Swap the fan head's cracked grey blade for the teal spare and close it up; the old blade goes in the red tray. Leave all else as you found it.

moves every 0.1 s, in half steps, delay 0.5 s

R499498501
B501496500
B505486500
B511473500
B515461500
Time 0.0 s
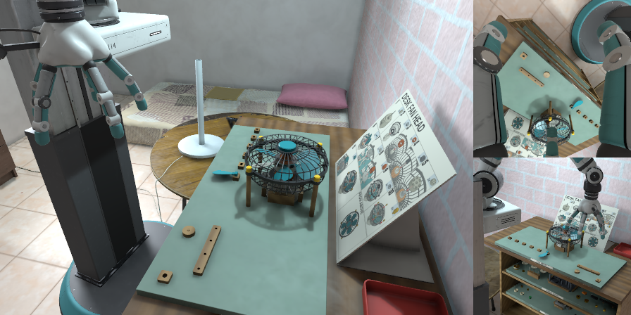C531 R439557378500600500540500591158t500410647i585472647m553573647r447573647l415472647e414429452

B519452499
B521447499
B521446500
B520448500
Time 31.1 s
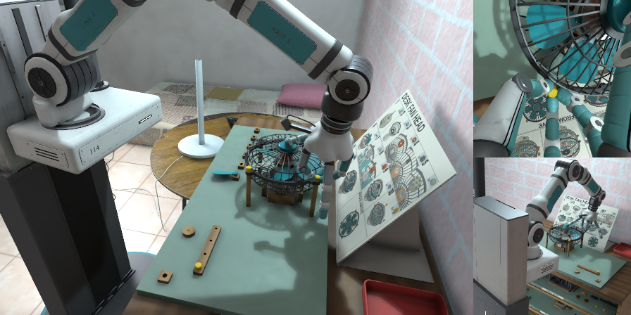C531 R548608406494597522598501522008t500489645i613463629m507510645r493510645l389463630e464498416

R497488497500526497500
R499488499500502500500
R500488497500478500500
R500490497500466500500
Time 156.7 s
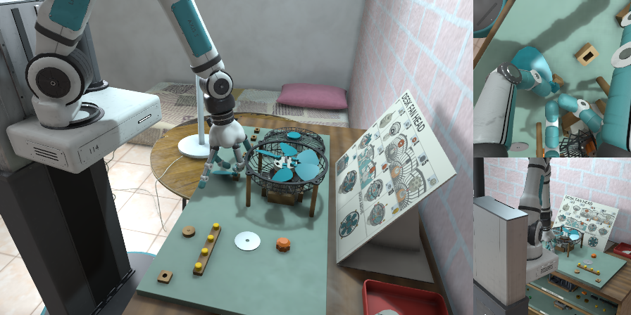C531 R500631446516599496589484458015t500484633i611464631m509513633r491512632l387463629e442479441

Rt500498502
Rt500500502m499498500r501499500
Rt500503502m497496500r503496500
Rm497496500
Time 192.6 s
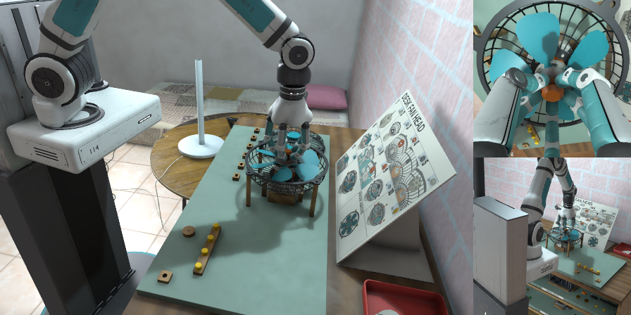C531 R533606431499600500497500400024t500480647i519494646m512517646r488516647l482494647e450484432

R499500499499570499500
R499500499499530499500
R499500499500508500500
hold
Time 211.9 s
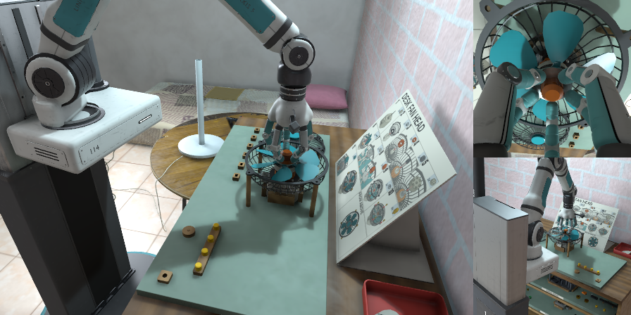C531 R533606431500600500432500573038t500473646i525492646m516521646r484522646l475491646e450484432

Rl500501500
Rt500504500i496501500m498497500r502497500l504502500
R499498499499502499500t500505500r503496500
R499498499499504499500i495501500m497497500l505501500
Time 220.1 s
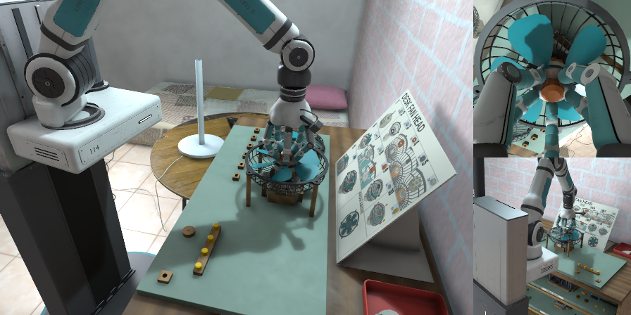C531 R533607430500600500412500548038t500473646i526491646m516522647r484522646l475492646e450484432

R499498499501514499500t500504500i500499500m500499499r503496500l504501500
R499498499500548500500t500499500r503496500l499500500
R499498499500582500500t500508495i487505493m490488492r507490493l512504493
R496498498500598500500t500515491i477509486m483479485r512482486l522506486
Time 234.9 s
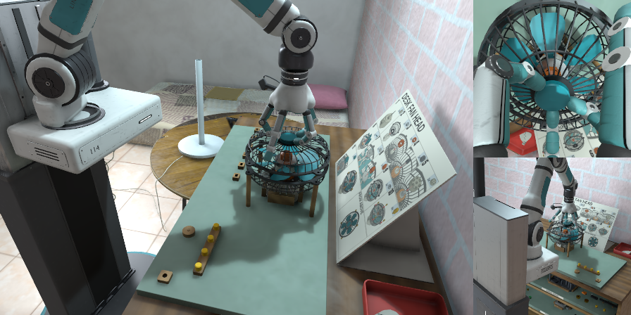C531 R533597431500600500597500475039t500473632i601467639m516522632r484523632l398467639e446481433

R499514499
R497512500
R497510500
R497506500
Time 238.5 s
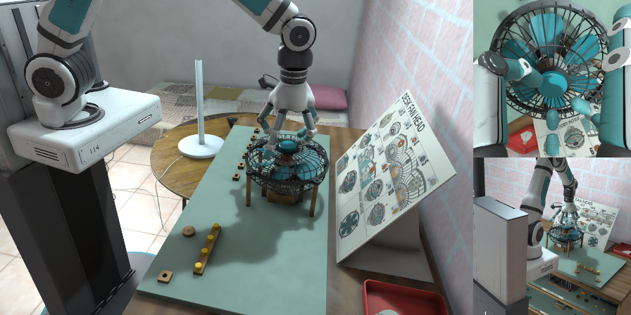C531 R533595431500600500597500474049t500468633i602467638m519526633r481528634l396466637e445480433

R499488499t500500499i503499498m500499500r500499500
R499498499500498500500
R497510500l498499498
R497510500
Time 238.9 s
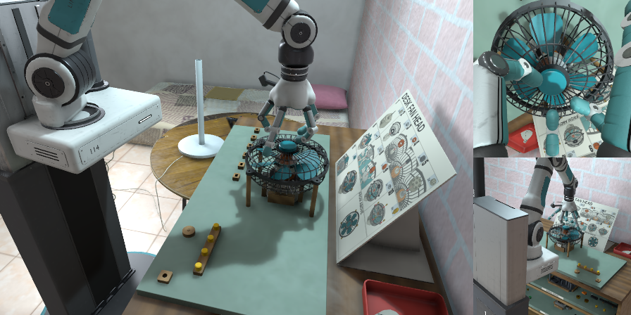C531 R533595431500600500597500474049t500468633i609465632m519526633r481527633l392465634e445480433

hold
hold
hold
R497514497
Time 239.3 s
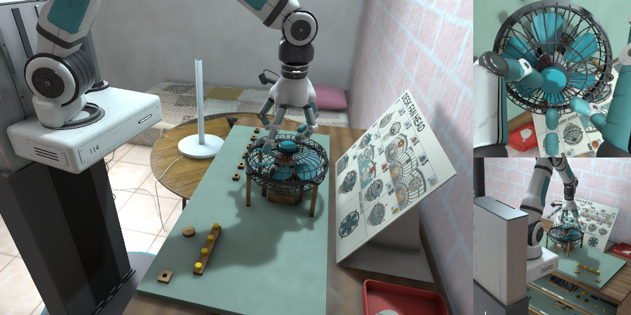C531 R533594431500600500597500475047t500468632i613463629m519525633r482525633l388464630e445480433

R497528497
R499528499
R497520500
R496514498
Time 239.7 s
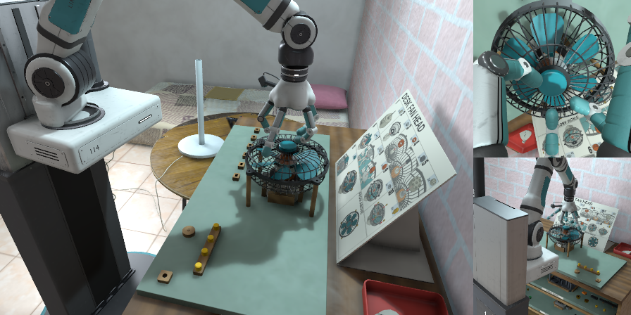C531 R533595431500600500597500475047t500468632i613463629m519525633r481525633l387463629e445480433

R497512500
R499508499
hold
Rm500501500r500501500
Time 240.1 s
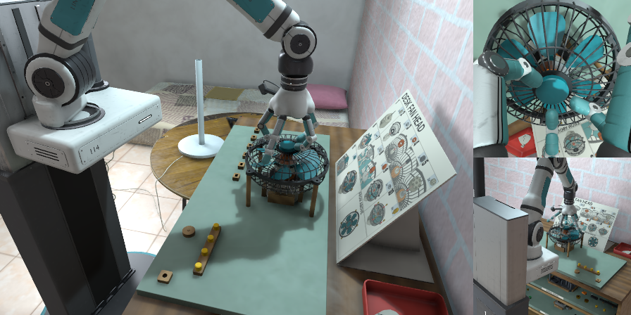C531 R533601430500600500597500475047t500468632i613463629m519525633r481525633l387463629e448482432

hold
Rt500501500m499499500r501499500
Rt500504501m497497501r503497501
hold
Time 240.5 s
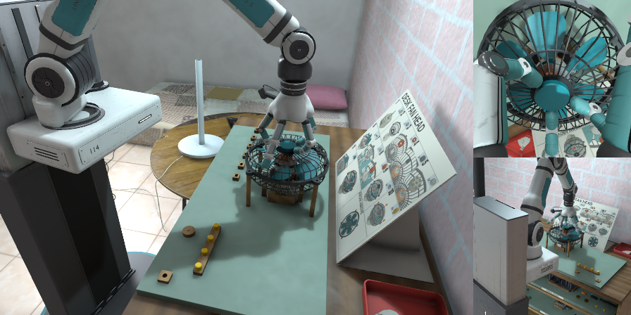C531 R533603430500600500597500475047t500468632i613463629m519525632r481525632l387463629e449483432

Rm497497500r503497500
Rt500502500m499500500r501500500
Rt500506497i497501502m498497497r502497497l502500501
Rt500509495i494502505m496494496r504494496l505501504
Rt500511494i494502505m494492495r506492495l506502505
Ri494502505l506502505
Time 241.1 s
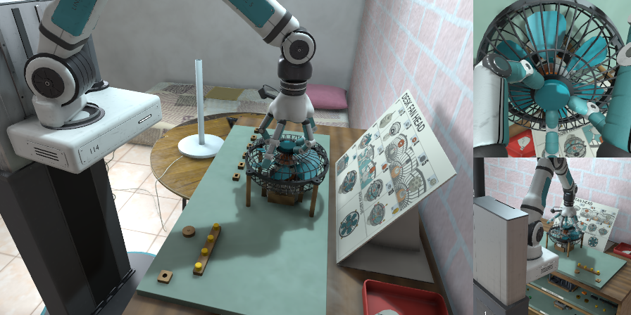C531 R533603430500600500597500475041t500471633i613463629m517523633r484523633l387463629e449483432

Ri494502505l506502505
Ri494502505l506502505
Ri494502504l506502504
Ri494502504l506502504
Ri503499497l497499497
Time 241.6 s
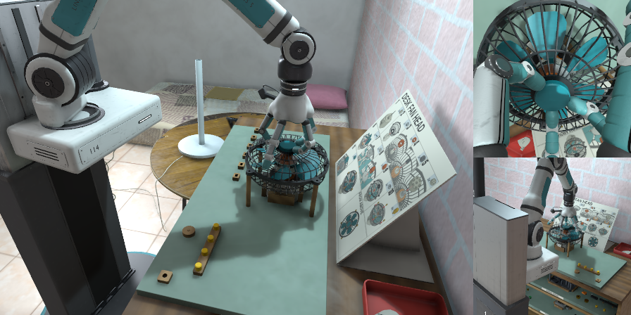C531 R533603430500600500597500475038t500473632i607465634m516522632r484522632l393465634e449483432

Ri504499496l496499497
Ri505498496l495499496
Ri506498495l495499496
Ri507498494l495499496
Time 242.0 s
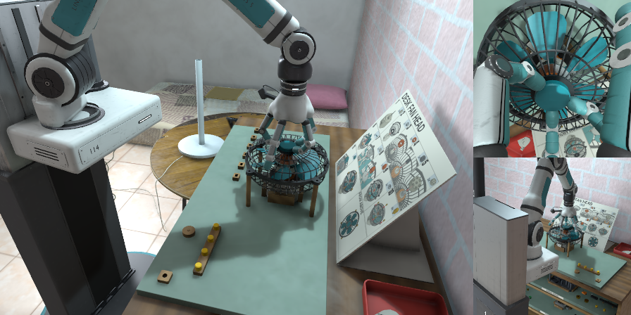C531 R533603430500600500597500475038t500473632i599468640m516522632r484522632l400467639e449483432

Ri506498495l495498495
Ri505498496l495498495
hold
hold
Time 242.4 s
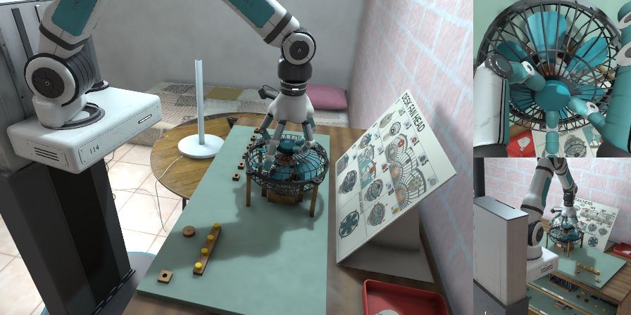C531 R533603430500600500597500475038t500473632i604466635m516522632r484522632l396466636e449483432

hold
R497486500
R497474500
R497470500
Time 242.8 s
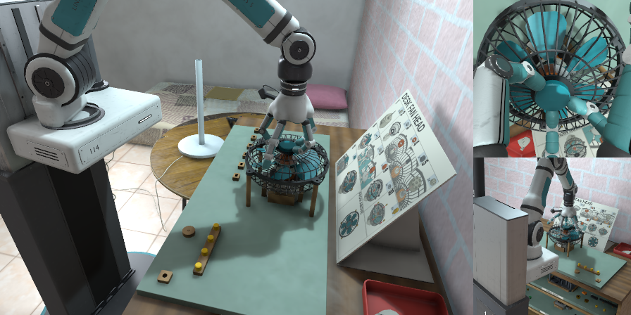C531 R533603430500600500597500475038t500473632i612464630m516522632r484522632l390464630e449483432

R496472498
R499482499
R499492499
hold
hold
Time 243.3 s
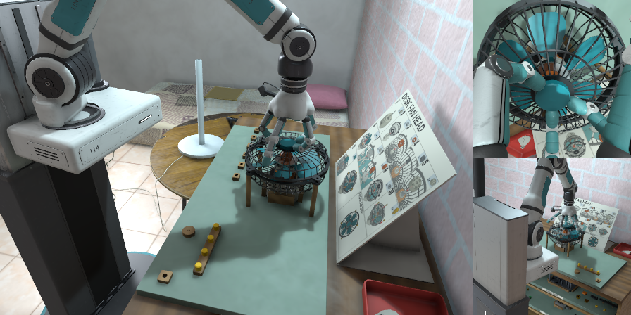C531 R533600430500600500597500475038t500473632i612463629m516522632r484522632l390464630e447481432

R496506498
R497512497
R497514497
R499512499
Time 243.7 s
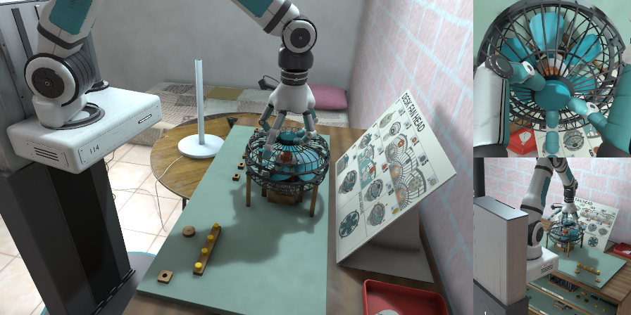C531 R533597430500600500597500475038t500473632i612463629m516522632r484522632l390464630e446481432

R497510500
R497506500
R496506498
R496504498
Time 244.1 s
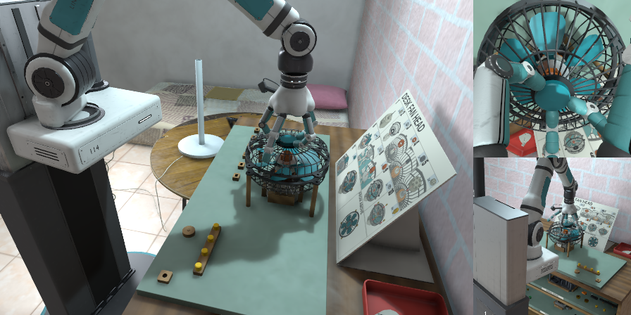C531 R533600430500600500597500475038t500473632i612463629m516522632r484522632l390464630e447482432

R499504499
R499504499
hold
hold
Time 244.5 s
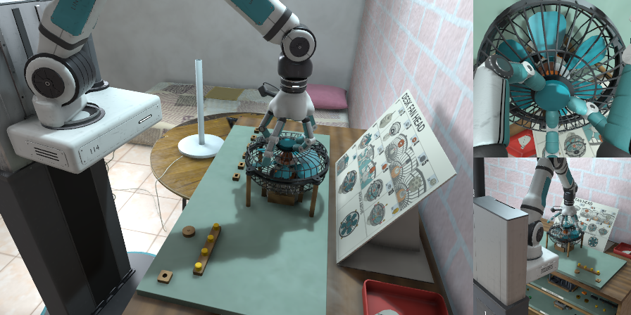C531 R533602430500600500597500475038t500473632i612463629m516522632r484522632l390464630e448482432

R497500500t500507496m496494497r504494497
Rt500503499m498498499r501498499
Rt500499500m500501500r500501500l499500500
Rl500499500
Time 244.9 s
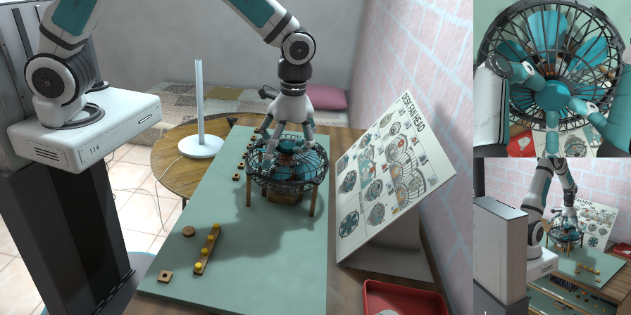C531 R533603430500600500597500475040t500472632i612463629m516523632r484523632l389464630e449483432

Rt500499500m501501500r500501500l501500500
Rt500499500r499501500
Rt500497500m502502501r498503500
Rt500496500m502503501r498503501
Rm503503501r498503501
Rt500497500m503503501
Rm503503502
Rt500500501r498502501
Rt500501500
Rt500502500
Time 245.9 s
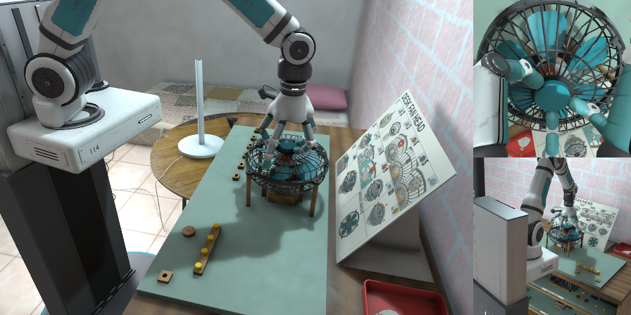C531 R533603430500600500597500475046t500469632i612463629m517525632r482525632l392464632e449483432

Rr499501502
R497496500m502503503
R497482500
R497466497m501501501
R497458497t500500501m499499499r501499500l496499498
R497464500t500499501i501500500m498498498r501499499
R497480500l500500501
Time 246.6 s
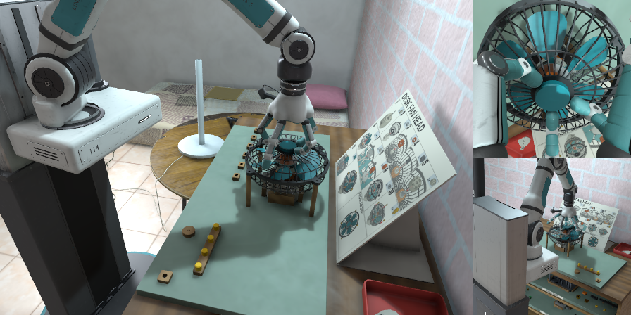C531 R533603430500600500597500475049t500468632i612463629m519526633r481526633l392464632e449482432

R497492500m499499499l499500500
hold
hold
hold
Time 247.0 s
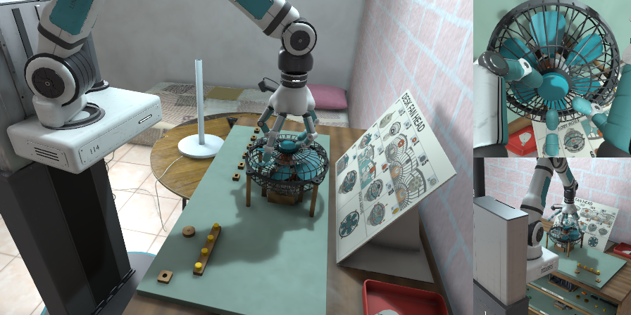C531 R533596430500600500597500475050t500468633i612463629m520528634r481527634l389464630e445480432

Rt500493506m504505506r496506506
Rt500476514m515520514r485520514
Rt500461514m524533514r476533514
Rt500454507m528539507r472538507
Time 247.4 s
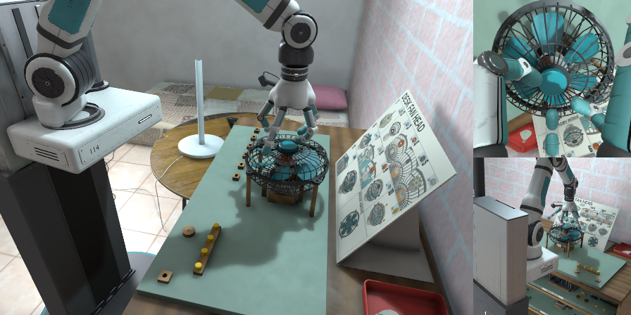C531 R533595430500600500597500475049t500468633i613463629m519526633r481526633l387463629e445480432

Rt500465500m519526501r481526501
Rm511515498r488516498
Rr495506498
hold
R497494497t500505499m500499499r501499499
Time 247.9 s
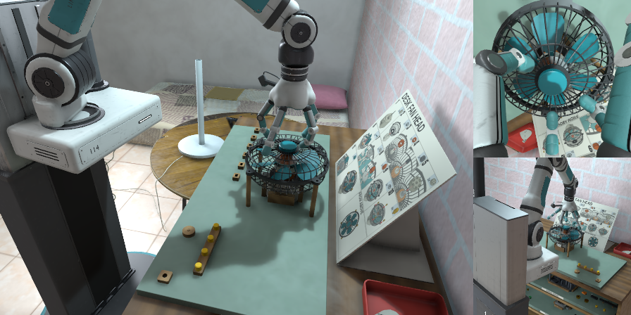C531 R533595430500600500597500475110t500437649i613463629m537551648r463551648l387463629e445480432

R493474493500502500500t500510500m497496500r503496500
R485456484500504500500t500512500m495494500r505494500
R465466459498510504500t500510500m494492500r506493500
R444492432495518507500t500507500m494492500r506492500
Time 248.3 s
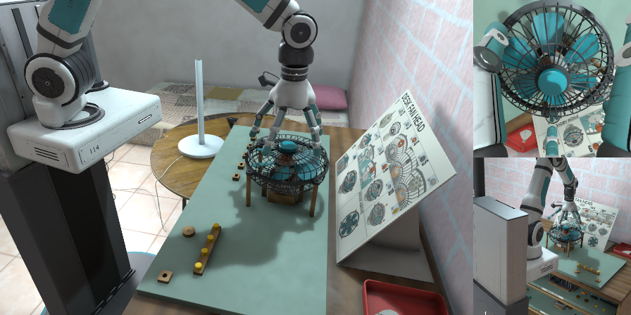C531 R533595430500600500597500475158t500410647i613463629m552572647r447572647l387463629e445480432

R435512416494522505500t500505500m494492500r506491500
R434520414494522505500t500504500m494491500r506491500
R433522417494522505500t500505500m494491500r506491500
R433522417493524507500t500506500m494491500r507491500
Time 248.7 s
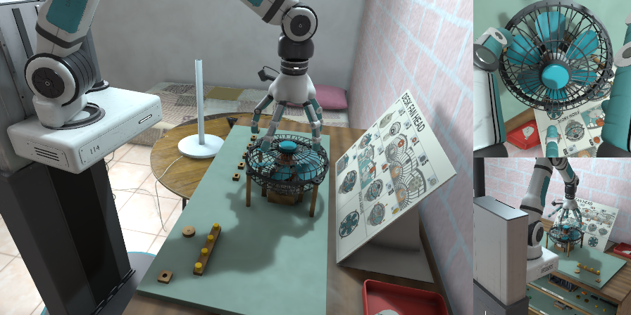C531 R531589427500600500596500473147t500421647i613463629m548567647r451567647l387463629e440478431

R432524416493522507500t500507500m494492500r507491500
R432524416491522505500t500507500m494491500r507491500
R432522416491522505500t500507500m493491500r507491500
R433522417491522505500t500508500m493491500r507491500
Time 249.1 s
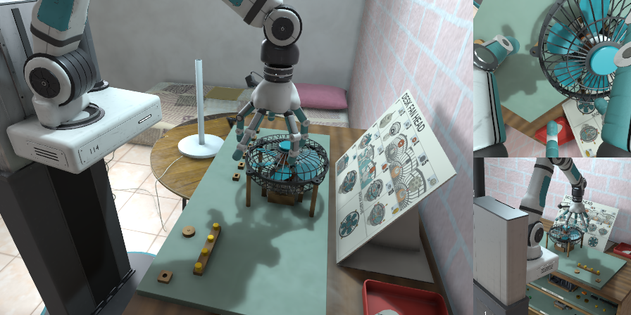C531 R517592409495600497590503457125t500429647i613463629m541556647r459556647l387463629e434475427

R433526417491522505500t500508500m493491500r507490500
R435530419491522505500t500508500m493491500r507490500
R440542425490520504500t500509500m493490500r507490500
R447560435491516502500t500510500m493490500r507490500
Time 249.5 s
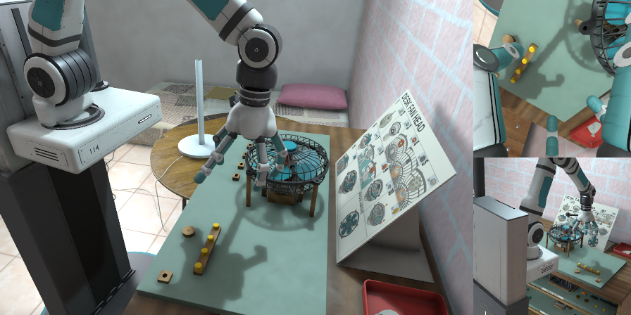C531 R502597391490599493581504442102t500437647i613463629m534546647r467546647l387463629e431475422

R461578454494512503500t500511499m493490499r507490499
R477588472496508501500t500511499m493490499r507490499
R489576488t500511500m493490500r507490500
R494552497t500511500m493490500r507491500
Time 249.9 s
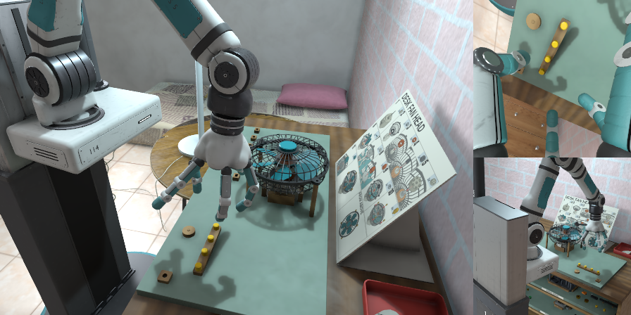C531 R488604372485598489570503429077t500447647i613463629m525535647r475535647l387463629e431476416

R497526500t500511500m497496500r503496500
R499506501t500511500m497496500r503496500
Rt500511500m498498500
Rt500504498m497495498r503496498
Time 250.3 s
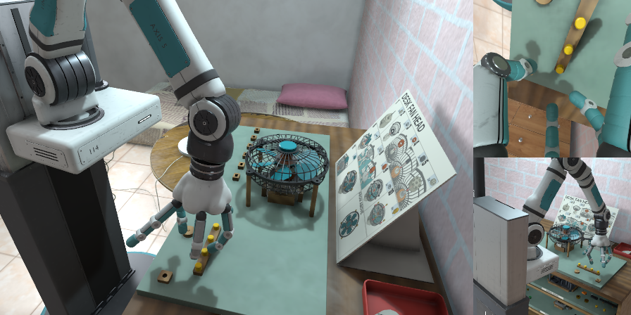C531 R481622363482598487564502423049t500460646i613463629m517524647r483523646l387463629e440482407

Rt500517490i498501502m489485490r510485490l502501502
Rt500502500i500500499m500499500r499500500l500500499
Rt500504499i499500500m498497499r502497499l501500500
Rt500512493i497501502m492491493r508491493l502501502
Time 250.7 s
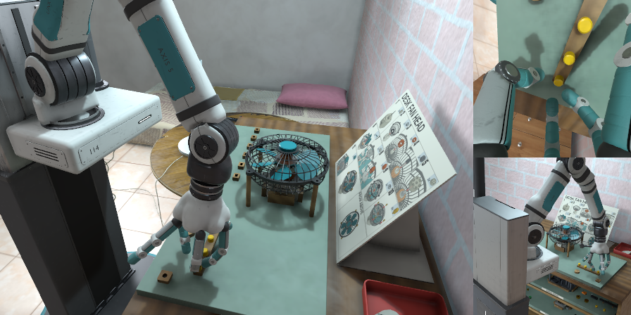C531 R481627363482598487564501423029t500474647i613463629m512517647r488517647l387463629e442484406

Rt500496502i502499499m503505502r497505502l498499499
Rt500494505
hold
Rl499500499
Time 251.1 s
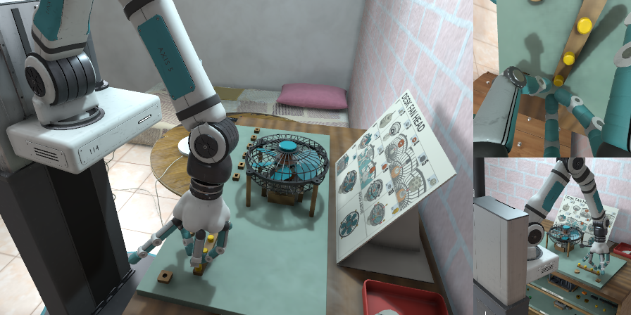C531 R481627363482598487564501423011t500484643i611464630m508510644r492510643l389464631e442484406

hold
hold
hold
R503512500
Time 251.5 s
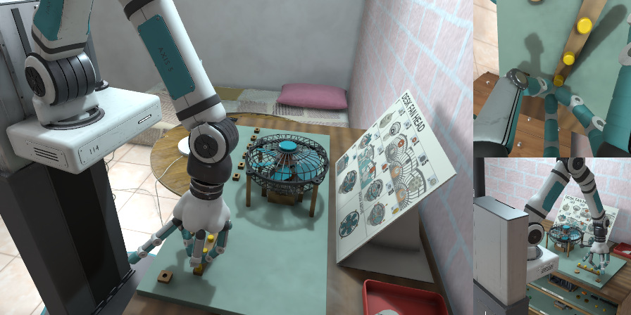C531 R481627363482598487564501423017t500482645i613463629m510513645r490513645l388463630e442484406

R506524500
R504524499
R501516499
R500508500
R499502501500500500500
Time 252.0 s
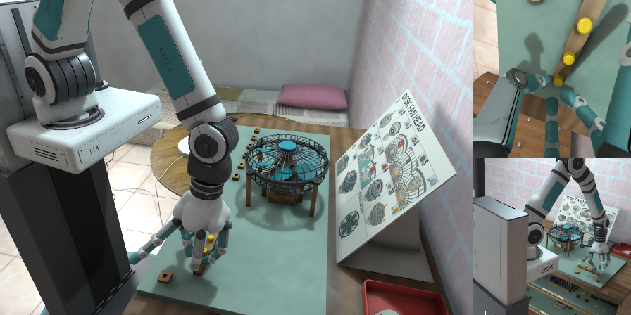C531 R481629363482598487564501423022t500481647i613463629m511515646r489515646l389464631e443484405

hold
hold
Rt500502500m499499501r501500501
Rt500505500m497497501r502497501
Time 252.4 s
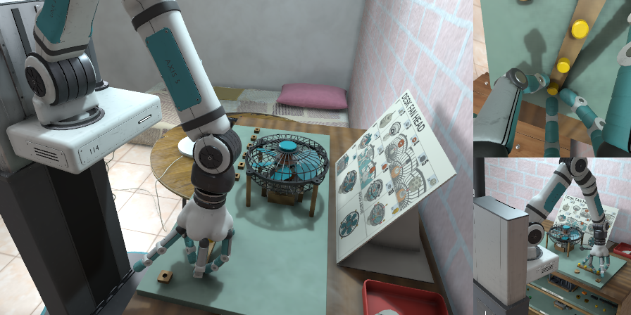C531 R482632363482598487564501423022t500481647i613463629m511515646r489515646l389464631e445487404

Rt500505500m497496500r503497500
Rt500505500m496495500r503495500
Rt500504500r503495500
Rt500505497i499501501m497495497r503496497l499500499
Ri497501503l501500500
Rt500509496i496501504m495493496r504495497l501500501
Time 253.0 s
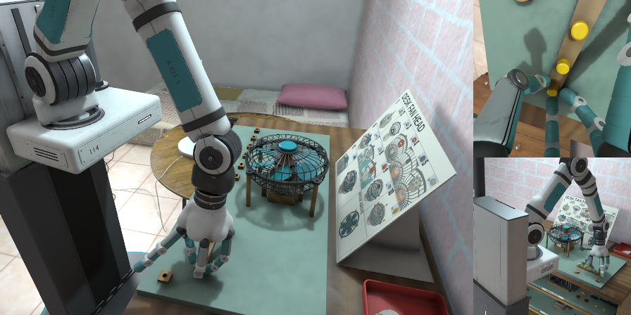C531 R482632363482597487564501423018t500484647i613463629m510514647r489514647l389464631e445487403

Rt500509496i495501504r504495498l501500501
Rt500510495i497501502m495493496r504494497
Rt500511494i499501501m495492495r505494496l501500500
Ri503499496m494491495r505493496l494498494
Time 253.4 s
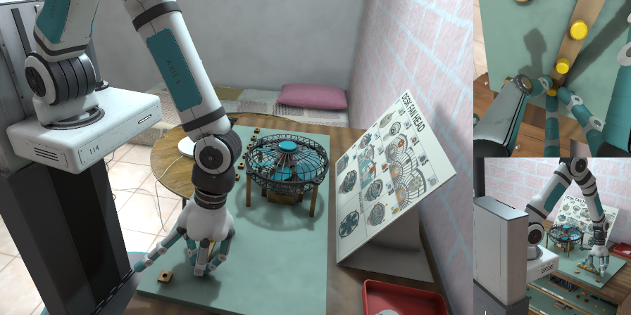C531 R482632363482598487564501423011t500487647i612463629m508511647r492511647l389464631e445487404

Ri504499496r505494496l495499495
Rl497499496
hold
hold
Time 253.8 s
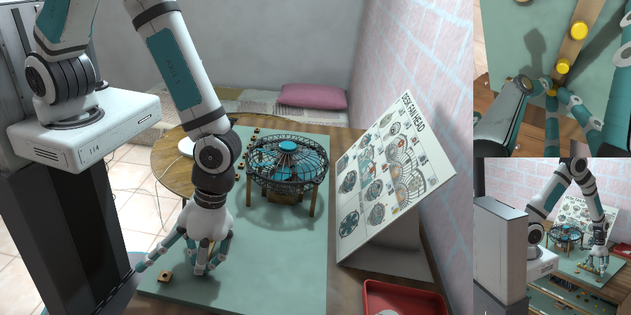C531 R482632363482598487564501423010t500487647i608465633m507511647r492510647l391465633e445487404

hold
Rl499500499
hold
hold
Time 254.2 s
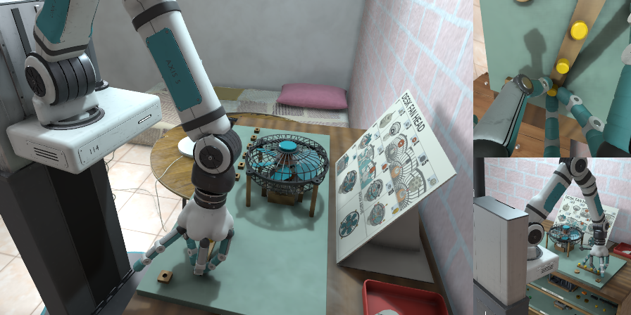C531 R482632363482598487564501423009t500487647i612464630m507510647r492510646l389464630e445487404

hold
R497484500
R497464500
R501434504500498500500
R505416514500490500500
R517426549504474499500
R530446581507456499500
R537458598506446497500
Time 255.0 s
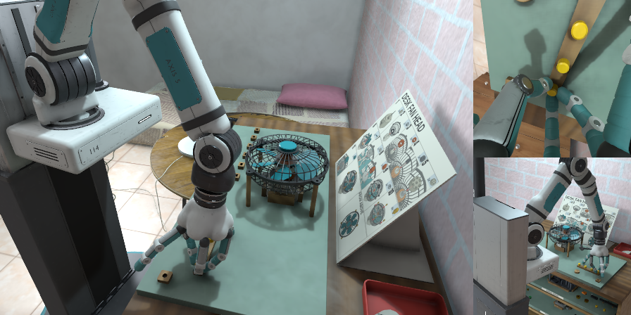C531 R482630363482598487564501423009t500488647i612464629m507511647r492510646l390464630e443485405

R539466603507444496500
R539468603507444496500
R537468601504444496500
R537468601503444497500
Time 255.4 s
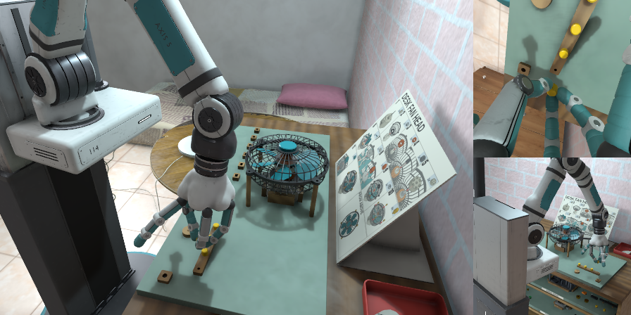C531 R485614371485598486575502433009t500488647i612464629m507511648r492510646l390464630e434477415

R539468603503444497500
R540468601503444497500
R539468600500444497500
R537470601499444496500
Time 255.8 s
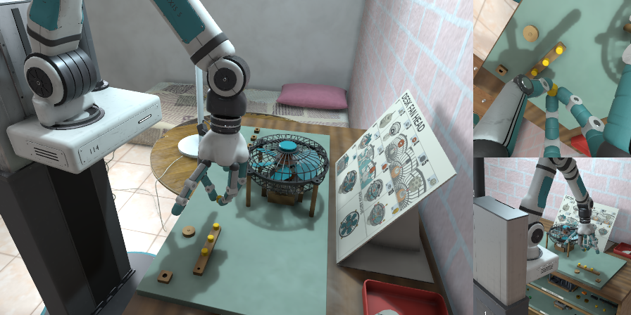C531 R496606396495599485597502476009t500488647i612464629m507511648r492510646l390464630e428473426

R539468603497442497500
R540468601497442497500
R537474598496446498500
R534500591494450497500
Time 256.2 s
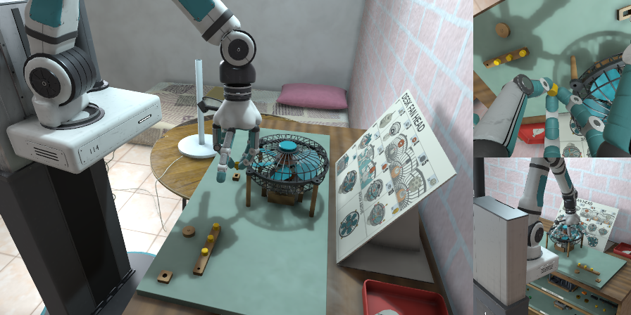C531 R504600416502599484599501514009t500488647i612464629m507511648r492510646l390464630e425472433

R530530578494456497500
R517546546499474499500
R505548514500490500500
R497528500
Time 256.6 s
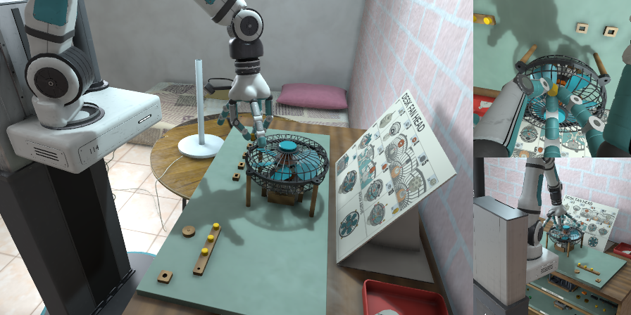C531 R513593439511598484583500555009t500488647i612464629m507511648r492510646l390464630e425472438

R497508500501500499500
hold
hold
R496508504
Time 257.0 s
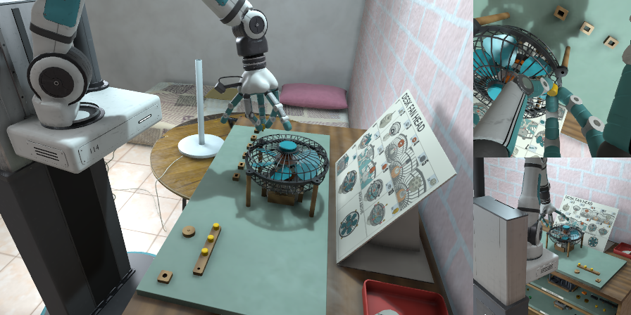C531 R519600454516597484566502575009t500488647i612464629m507511648r492510646l390464630e433475443

R494516508
R495514507
R497506503
R497502500
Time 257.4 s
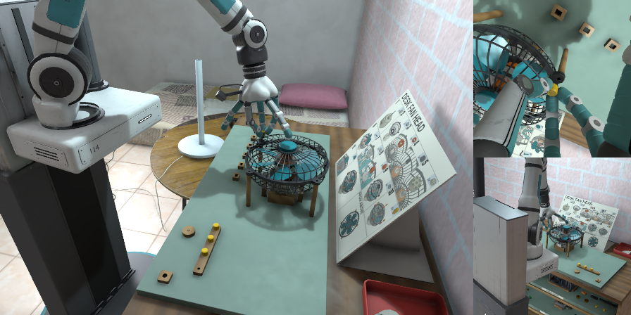C531 R519602454516597484566502575009t500488647i612464629m507511648r492510646l390464630e434475443

R497502497
R499504499
R500506497
R500506497
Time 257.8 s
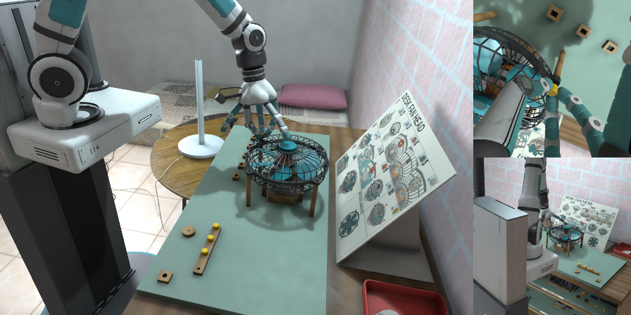C531 R518605455516597484566501575009t500488647i612464629m507511648r493510646l390464630e435476444

R497506497
R497506497
hold
R500506497
